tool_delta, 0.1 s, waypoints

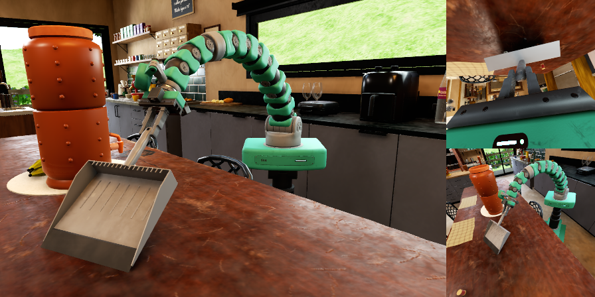R -193 131 796, -28 73 -62, 91 1 -41, 22. Camera 349, -1 22 98, 100 2 0

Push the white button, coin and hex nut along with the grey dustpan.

R514499487500499500496
